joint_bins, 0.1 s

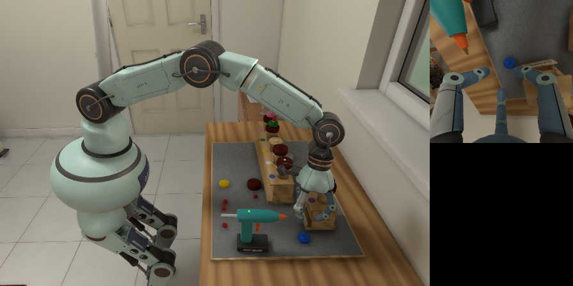R joints 22 53 57 -11 63 -56, 564 -296 869, -11 -20 -97, 76 61 -21, 46, tips 0 -31 146, 26 15 146, -27 16 146. Torso joints 259. Base. Camera 305 -843 1487, 1 83 -56, 100 -3 -3

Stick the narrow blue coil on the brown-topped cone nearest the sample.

131 132 127 141 125 120 75 128 131 126 124 126 127 132 126 126 128 128 128 128
